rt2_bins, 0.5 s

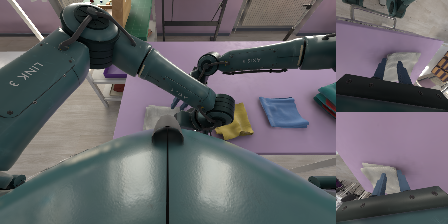R 418 -41 849, -15 42 -89, 0 -90 -43, 30. L 311 -36 848, 15 43 -89, 0 90 43, 30. Base. Head 0 57. Camera 99 0 1308, 54 0 -84, 0 -100 0

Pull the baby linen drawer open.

0 128 103 135 87 129 128 186 128 103 135 87 128 127 185 128 128 128 128 128
